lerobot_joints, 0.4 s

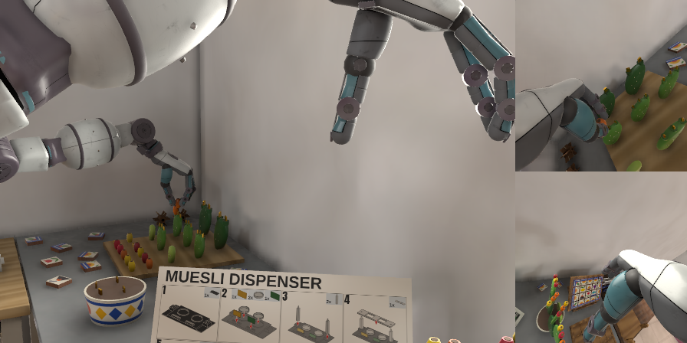R joints 71 69 -32 92 47 -91 42, 697 -651 560, 8 -6 -99, 80 -59 10, 119, tips 21 -14 152, 30 130 154, 6 130 155. L joints 41 45 -5 61 54 -63 -26, 750 673 146, 0 4 -100, -99 11 1, 9, tips 21 -43 153, 34 -72 154, 9 -74 154. Torso joints 558. Camera 363 -1115 629, 34 92 -21, 94 -35 1
{"right_j1.pos": 70.6, "right_j2.pos": 68.6, "right_j3.pos": -31.6, "right_j4.pos": 91.8, "right_j5.pos": 47.0, "right_j6.pos": -91.1, "right_j7.pos": 42.0, "right_grip.pos": 100, "right_thumb_x.pos": 21.3, "right_thumb_y.pos": -13.6, "right_thumb_z.pos": 151.9, "right_index_x.pos": 29.9, "right_index_y.pos": 129.6, "right_index_z.pos": 153.6, "right_middle_x.pos": 5.7, "right_middle_y.pos": 130.3, "right_middle_z.pos": 154.5, "left_j1.pos": 41.1, "left_j2.pos": 45.0, "left_j3.pos": -4.6, "left_j4.pos": 61.2, "left_j5.pos": 53.8, "left_j6.pos": -63.2, "left_j7.pos": -26.4, "left_grip.pos": 8, "left_thumb_x.pos": 21.3, "left_thumb_y.pos": -43.5, "left_thumb_z.pos": 153.4, "left_index_x.pos": 33.6, "left_index_y.pos": -72.0, "left_index_z.pos": 154.2, "left_middle_x.pos": 8.5, "left_middle_y.pos": -73.9, "left_middle_z.pos": 154.2, "t1.pos": 558.3}

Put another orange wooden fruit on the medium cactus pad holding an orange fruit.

{"right_j1.pos": 70.6, "right_j2.pos": 68.6, "right_j3.pos": -31.6, "right_j4.pos": 91.8, "right_j5.pos": 47.0, "right_j6.pos": -91.1, "right_j7.pos": 42.0, "right_grip.pos": 100, "right_thumb_x.pos": 21.2, "right_thumb_y.pos": -13.5, "right_thumb_z.pos": 151.9, "right_index_x.pos": 30.0, "right_index_y.pos": 129.5, "right_index_z.pos": 153.6, "right_middle_x.pos": 5.7, "right_middle_y.pos": 130.2, "right_middle_z.pos": 154.5, "left_j1.pos": 41.3, "left_j2.pos": 44.8, "left_j3.pos": -4.9, "left_j4.pos": 59.5, "left_j5.pos": 56.2, "left_j6.pos": -63.0, "left_j7.pos": -32.2, "left_grip.pos": 0, "left_thumb_x.pos": 20.9, "left_thumb_y.pos": -48.7, "left_thumb_z.pos": 152.1, "left_index_x.pos": 33.1, "left_index_y.pos": -69.7, "left_index_z.pos": 153.5, "left_middle_x.pos": 8.4, "left_middle_y.pos": -70.2, "left_middle_z.pos": 152.4, "t1.pos": 558.3}
